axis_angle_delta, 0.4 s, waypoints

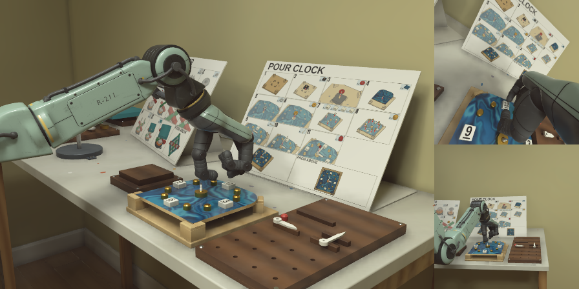R 668 138 874, -1 0 -100, 99 15 -1, 10, tips 22 36 129, 24 77 130, 8 53 89, -13 49 80. Camera 397 -686 1164, 29 93 -24, 95 -30 0

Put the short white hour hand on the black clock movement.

position: 4.4 -15.2 1.4; rotation: 0.06 -0.11 0.99 7.4; gripper: 1.0; thumb: 0.0 0.0 0.0; index: 0.0 0.0 0.0; middle: 0.0 0.0 0.0; ring: 0.0 0.0 0.0
